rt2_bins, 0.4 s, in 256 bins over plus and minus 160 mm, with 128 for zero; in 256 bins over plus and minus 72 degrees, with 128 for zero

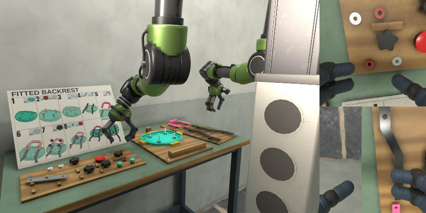R 448 -380 116, 1 -5 -100, -14 99 -5, 46, tips 0 -32 131, 12 30 132, -12 30 132. L 457 192 57, 0 6 -100, 16 99 6, 46, tips 0 33 132, 12 -31 132, -12 -31 132. Base. Camera -286 511 355, 81 -56 -19, -57 -82 0

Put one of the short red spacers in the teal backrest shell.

0 128 128 128 128 128 128 202 128 133 127 128 124 127 128 124 127 128 128 121 128 128 128 203 128 122 127 128 134 128 128 134 128 128 128 128
